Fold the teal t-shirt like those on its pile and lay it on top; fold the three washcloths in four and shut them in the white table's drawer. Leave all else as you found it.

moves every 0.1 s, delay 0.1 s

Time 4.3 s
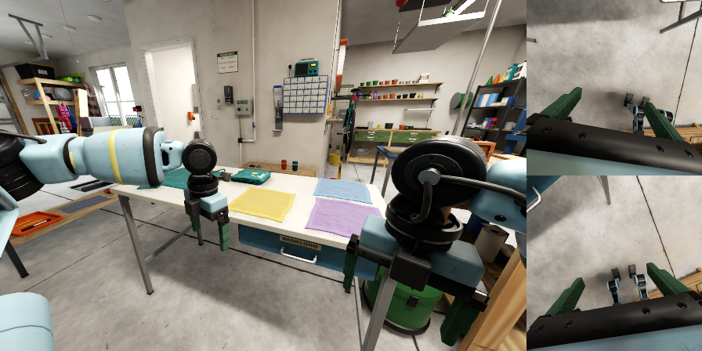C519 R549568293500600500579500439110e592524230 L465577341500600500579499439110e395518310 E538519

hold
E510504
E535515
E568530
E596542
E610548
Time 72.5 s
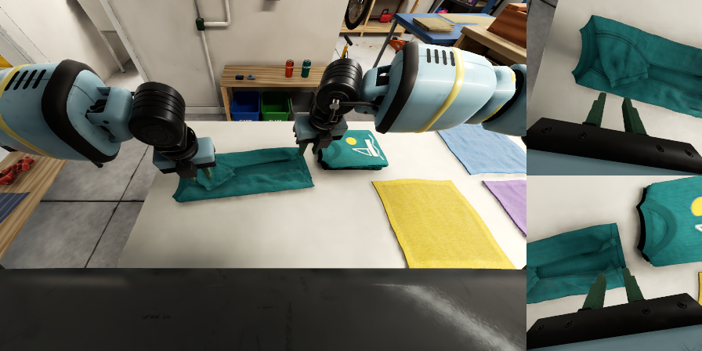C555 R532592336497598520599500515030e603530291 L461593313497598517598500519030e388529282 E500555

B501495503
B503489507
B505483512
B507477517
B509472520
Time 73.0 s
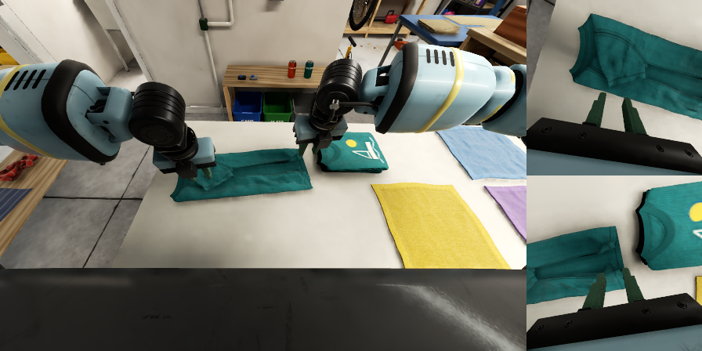C555 R532592336497598520599500515030e603530290 L461593313497598517598500518030e387529283 E500555

B510468522
R501500501 B510467523
B510467524
B510468523
B509470522
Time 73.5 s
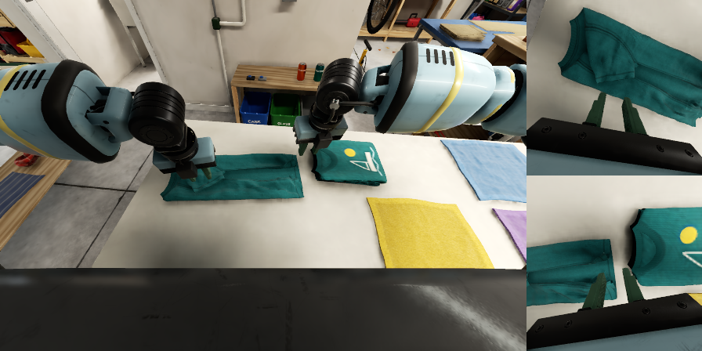C555 R532592336497598520599500515030e602530290 L461593312497598517598500518030e387529283 E500555

B508473519
B506478515
B505484511
B503491507
hold
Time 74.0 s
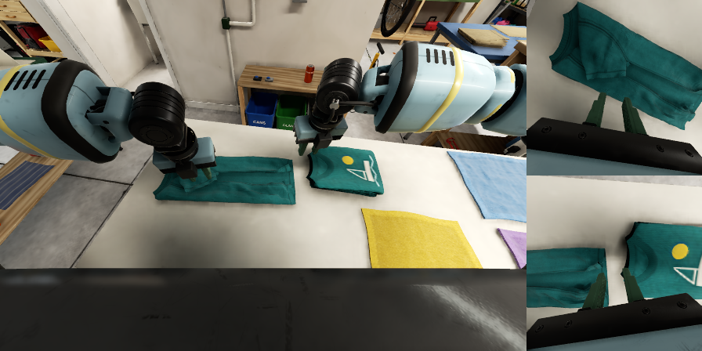C555 R532592336497598520599500515030e602530290 L461593312497598517598500519030e387529283 E500555

hold
hold
hold
hold
R496500503499501500500 L509500499500501500500
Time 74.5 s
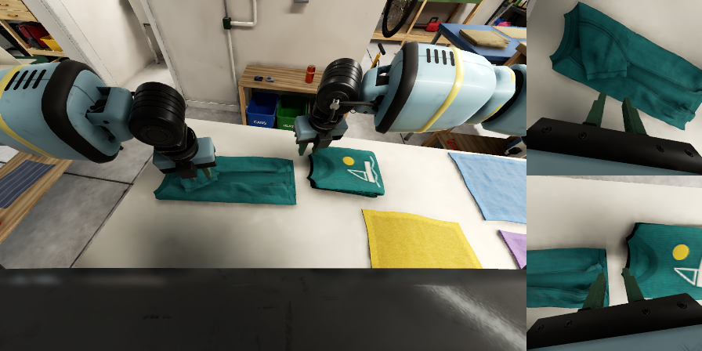C555 R532592336497598520599500515030e603530291 L461593313497598517598500518030e388529283 E500555

R491500505498502500500 L518500497500502500500
R486501507497503500500 L528501495500504501500
R484501509496503501500 L536501494500505501500
R484502510495504501500 L540501494500505501500e536496519
R485502510495504500500 L540501494500505501500
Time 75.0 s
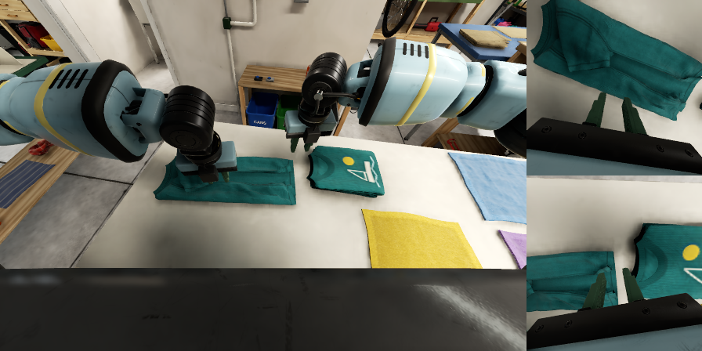C555 R526592339497599515599502510030e596531294 L475594310497598517599501512030e398530289 E500555

R486503508496504500500 L539502494500505501500
R488504508496504501500 L539504493500505501500
R490504508496504501500 L540504494500505500500
R492505507496504500500 L540504495500504500503
R493507505496503500500 L539506495500504501500e540502507
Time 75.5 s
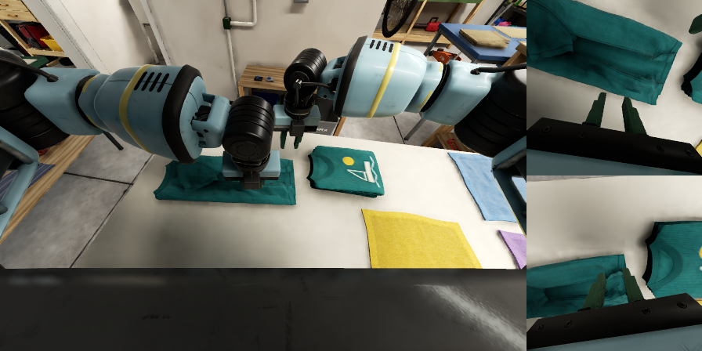C555 R519595344497600506600503502030e586533298 L497595307497598517600502503030e419530297 E500555

R495509504496503501500 L538509495500504501500e540503505
R498512503495502501500 L538512496500503500500e537508503
R500515502496501501500 L536516499500502500500e535511501
R506524499497501502500 L528523505500501501500e532513499
R511530497498501502500 L519529511500500502500
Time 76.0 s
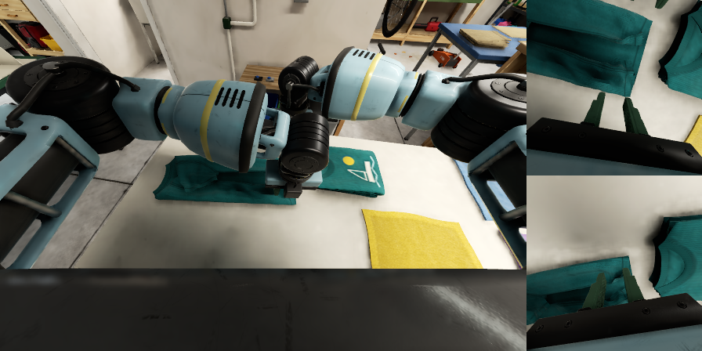C555 R518601345496600498600504498030e580537299 L517602305496598517600504497033e441533300 E500555

R512527496499500502500 L512526512501500502500
R509520496 L506520509
R505509498500500501500 L503510505
L500503501500500500500
hold
